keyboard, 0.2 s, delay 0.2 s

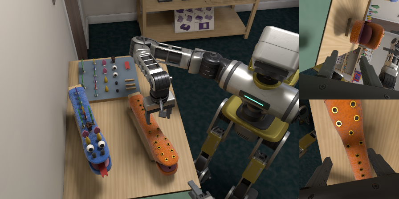R 38 906 684, 0 100 0, -94 0 -34, 74. L 162 1019 442, -38 32 87, -12 -95 29, 46. Base. Camera 1107, 0 76 65, 100 -1 0

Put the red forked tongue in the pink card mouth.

R> a15 f6 w45 e1 L> d7 w1
